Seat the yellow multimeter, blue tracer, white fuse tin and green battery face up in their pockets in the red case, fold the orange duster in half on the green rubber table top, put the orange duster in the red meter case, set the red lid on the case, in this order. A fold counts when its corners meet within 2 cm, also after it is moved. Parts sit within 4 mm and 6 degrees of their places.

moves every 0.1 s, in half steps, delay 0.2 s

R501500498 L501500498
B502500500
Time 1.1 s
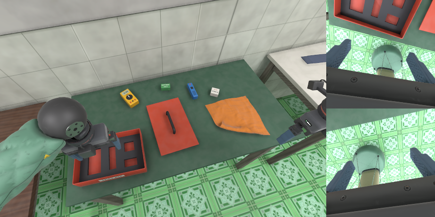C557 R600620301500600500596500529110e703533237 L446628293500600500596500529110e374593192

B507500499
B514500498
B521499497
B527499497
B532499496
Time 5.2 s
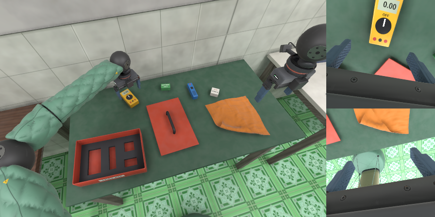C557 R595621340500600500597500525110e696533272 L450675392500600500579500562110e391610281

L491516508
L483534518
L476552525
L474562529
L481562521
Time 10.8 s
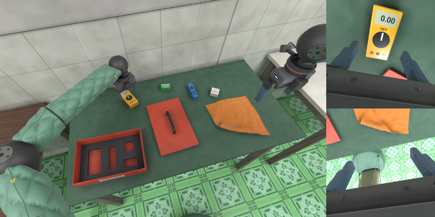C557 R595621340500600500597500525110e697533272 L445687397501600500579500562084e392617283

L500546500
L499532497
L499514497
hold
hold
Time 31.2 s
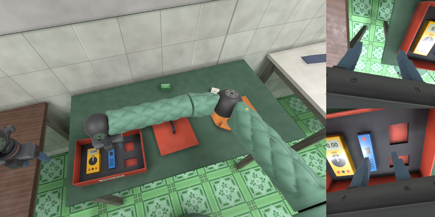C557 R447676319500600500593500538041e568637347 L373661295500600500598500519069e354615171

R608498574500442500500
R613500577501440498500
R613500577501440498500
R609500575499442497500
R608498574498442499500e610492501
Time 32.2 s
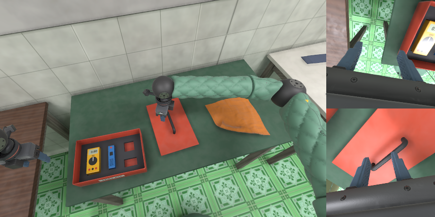C557 R503675358500600500514500599041e628632351 L372661295500600500598500520069e354616171

R611500576500442500500e594490478
R609498575500442500500e586492476
R611498576501440498500e582492474
R612500574501440498500e575492474
R609500575502442501500e574492471
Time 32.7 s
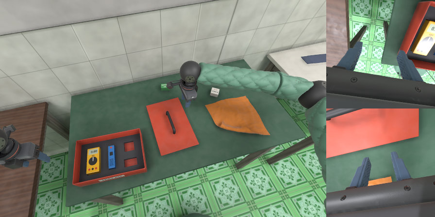C557 R528675375500600500468500595041e648630346 L372661295500600500598500520069e354615171

R609500575502442501500e567490472
R609498575500442500500
R609500572501442498500
R601498570501446498500
R593498563502450501500
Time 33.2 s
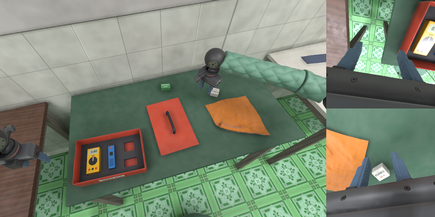C557 R559675397500600500421500562041e670627337 L372661295500600500598500520069e354616171

R571500548500462500500
R549500531500474500500e514496492
R524500514501486498500e503490499
R510500503e500498500
Re496500502
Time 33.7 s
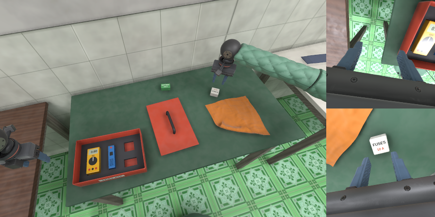C557 R575675408500600500407500536041e676626333 L373661295500600500598500520069e354615171

R501500498
hold
hold
hold
hold
R501502498
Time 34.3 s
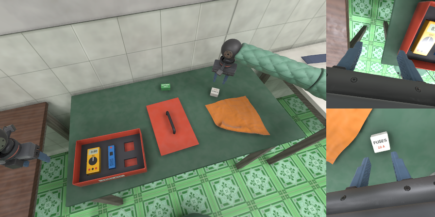C557 R575675408500600500407500535041e676626333 L373661295500600500598500520069e354616171

hold
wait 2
R500518496500500500531
R500540493
R500558493
R500562496
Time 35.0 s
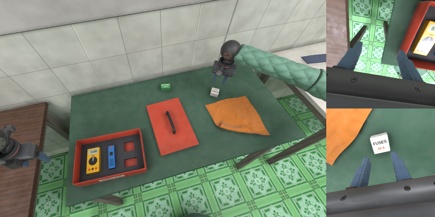C557 R575679407501600500407501535042e676628333 L372661295500600500598500520069e354616171

R500562496
R500556496
R501544498
R501536498
R501520498
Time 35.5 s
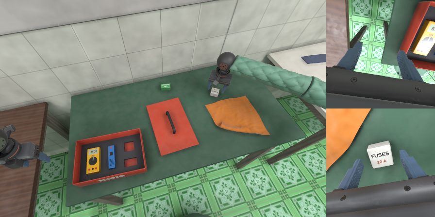C557 R574694406501600500407501535072e676634333 L372661295500600500598500520069e354616171

hold
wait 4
R503498499
hold
hold
hold
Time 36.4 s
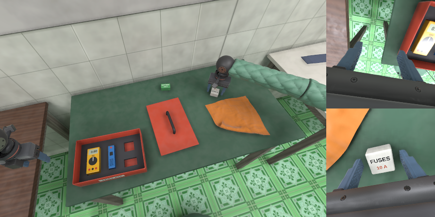C557 R574696406500600500407500535072e676635332 L372661295500600500598500520069e354616171

R503500499501500503460
R503500499501500503460
R501500498500500500460
R501498498500500500460
R501500498500500500490
R503500499500500500490
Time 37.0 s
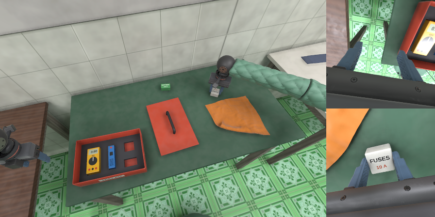C557 R574696407500600500406500535045e676636332 L373661295500600500598500520069e354616171

R501486498500500500490e495490504
R501464498e498482503
R492436493e493472508
R479414484
R460406470500510500500
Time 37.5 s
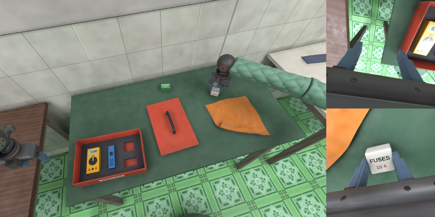C557 R574692406500600500407500536045e676632333 L372661295500600500598500520069e354616171

R436418454500532500500
R415444439500550500500
R400466429500562500500e443488531
R398486425497566501500
R397494427497568501500
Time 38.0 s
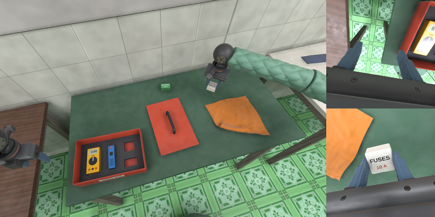C557 R561673398500600501415499553045e671627336 L372661295500600500598500520069e354616171

R397500427499568502500
R395500426500568500500e422508531
R400500426500566500500e421506528
R399498428499566502500e415508527
R397500427499568502500e409508526
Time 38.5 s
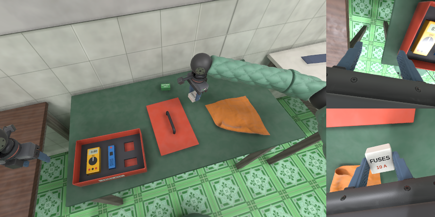C557 R534672379500600500460500592045e654628344 L372661295500600500598500520069e354616171

R397500427499568502500e408508523
R396498424500568500500e400510521
R398498425500568500500e398512517
R397498427500568500500e393508514
R397500427501568503500e393508510
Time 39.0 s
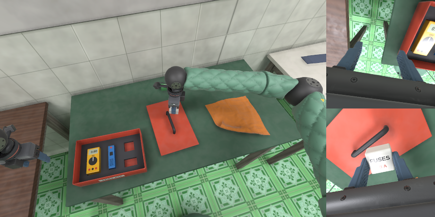C557 R504671359500600500525500597045e626630351 L372661295500600500598500520069e354615171

R399498428501568503500e393508505
R400498426499568502500e389510500
R397498427500568500500e385508496
R397500427500566500500e383508490
R402504430501564503500e392510486
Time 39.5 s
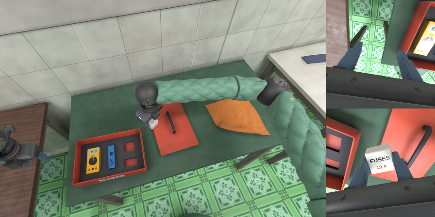C557 R477671340500600500576500565045e598631352 L372661295500600500598500520069e354616171

R411512435501562503500
R431530448499548502500
R456552468500524500500
R485562487
R497556494
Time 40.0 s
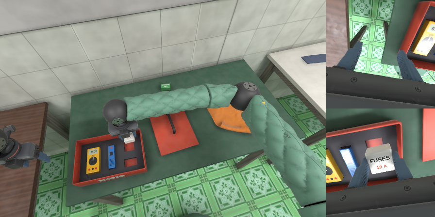C557 R454676324500600500598500520045e576636349 L372661295500600500598500519069e354615171

R501538498
R501518498
hold
hold
hold
